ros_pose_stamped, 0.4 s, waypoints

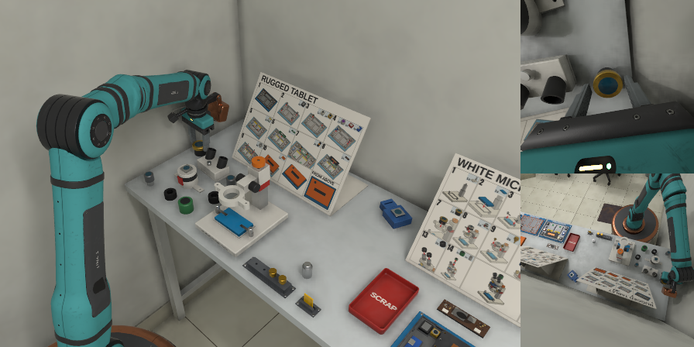R 680 402 45, -1 7 -100, -10 99 7, 60. Base. Camera 28 -745 934, 49 61 -62, 77 -64 -3
pose: {position: {x: 0.6801, y: 0.4022, z: 0.0447}, orientation: {x: 0.048, y: -0.998, z: -0.034, w: 0.002}}
gripper: {position: 0.0595}
base: {forward: 0.0000, left: 0.0000, turn_left: 0.000}

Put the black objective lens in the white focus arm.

pose: {position: {x: 0.6803, y: 0.4019, z: 0.0428}, orientation: {x: 0.049, y: -0.998, z: -0.033, w: 0.003}}
gripper: {position: 0.0583}
base: {forward: 0.0001, left: 0.0001, turn_left: 0.000}
